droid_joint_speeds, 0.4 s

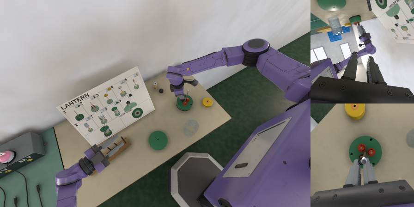R joints 78 31 81 86 47 111 155, 484 -158 87, -20 -21 -96, -72 69 0, 12. L joints 78 75 74 87 152 86 13, 469 273 223, 3 -99 -15, 91 -4 42, 27. Torso joints 827. Base. Camera 249 238 814, 37 -30 -88, -67 -74 -3

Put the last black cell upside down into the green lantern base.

[-0.12, -0.05, -0.01, -0.11, -0.03, -0.12, 0.03, 1.00, 0.00, 0.00, 0.00, 0.00, 0.00, 0.00, 0.00, 0.72, 0.000, 0.000, 0.000, 0.000]
